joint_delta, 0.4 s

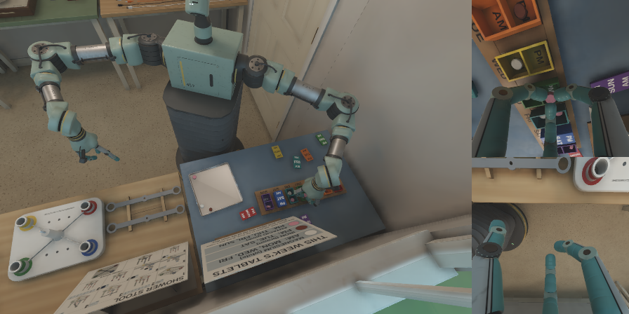R joints 97 65 -103 109 -120 99 -77, 443 -365 99, 0 0 -100, 1 -100 0, 62, tips 0 -85 146, 13 8 147, -14 8 147. L joints 72 84 -86 94 -120 91 25, 381 559 37, 0 0 -100, 74 67 0, 13, tips 0 15 132, 13 -7 132, -12 -7 132. Torso joints 316. Base. Camera 759 252 959, -47 -4 -88, -22 97 7

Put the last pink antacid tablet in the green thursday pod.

R500500500500500500500499t500501500i500500500m500500500 L500500500500500500500508t500504500i504498500m496498500 B500500500
